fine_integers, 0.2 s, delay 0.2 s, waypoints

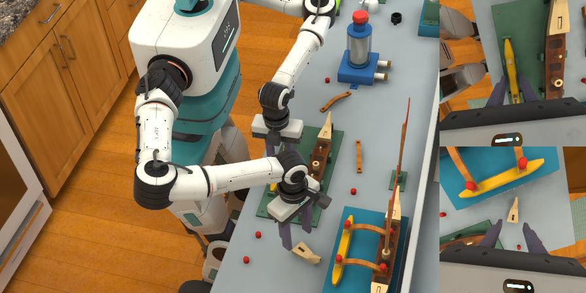R 398 -366 59, 0 0 -100, -51 -86 0, 58. L 294 -114 23, 0 0 -100, 100 -2 0, 36. Base. Camera 661 -1246 1368, -30 62 -72, 95 30 -14
39797,-36591,5925,30285,-8234,56,5819,29443,-11409,2320,-22451,-21936,-42,3571,0,0,0

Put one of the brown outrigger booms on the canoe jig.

39804,-36585,5949,30312,-8145,57,5819,29446,-11425,3824,-22593,-21881,-28,3571,2,-2,0
